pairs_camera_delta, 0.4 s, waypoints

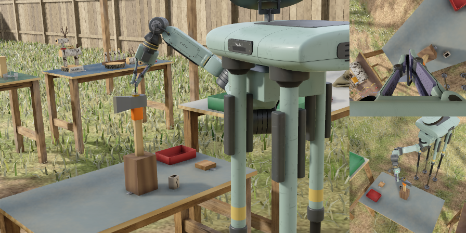R -160 -146 2055, -40 87 28, 92 37 14, 6. Base. Camera 784, -4 -97 -24

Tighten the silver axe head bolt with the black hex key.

position x=+8 y=-1 z=-1 rotation rx=-1.4 ry=+4.4 rz=+0.4 grip=-6 | base forward=+0 left=+0 turn_left=+0.0
